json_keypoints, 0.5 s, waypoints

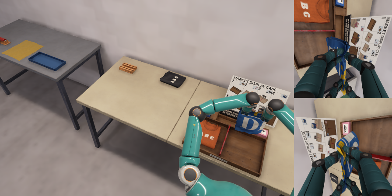R 638 -35 1150, 50 -1 -86, -86 -1 -50, 0, tips 0 -9 147, 12 6 148, -12 6 148. L 634 80 1149, 50 0 -86, 86 -1 50, 0, tips 0 10 147, 12 -6 148, -12 -6 148. Base. Camera -463 156 2176, 61 36 -71, 50 -87 -1
{"right": {"points": [577.4, -34.3, 1254.1, 646.5, -34.8, 1155.5, 629.2, -35.0, 1145.4], "thumb": [0.0, -9.5, 146.8], "index": [11.5, 6.1, 147.6], "middle": [-11.5, 5.8, 148.1]}, "left": {"points": [573.4, 80.7, 1252.4, 642.4, 80.0, 1153.7, 625.1, 80.2, 1143.6], "thumb": [0.0, 10.3, 146.7], "index": [11.5, -5.9, 147.7], "middle": [-11.5, -6.4, 147.8]}, "base": [0.0, 0.0, 0.000]}

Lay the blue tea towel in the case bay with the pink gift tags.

{"right": {"points": [577.4, -34.6, 1254.2, 646.7, -35.2, 1155.7, 629.1, -35.4, 1145.4], "thumb": [0.0, 5.4, 139.9], "index": [11.5, -3.8, 142.7], "middle": [-11.5, -5.3, 142.9]}, "left": {"points": [573.5, 81.2, 1252.4, 642.4, 80.7, 1153.7, 625.2, 80.9, 1143.6], "thumb": [0.0, -5.0, 139.9], "index": [11.5, 5.8, 142.7], "middle": [-11.5, 5.5, 142.8]}, "base": [3.0, -33.8, 0.000]}
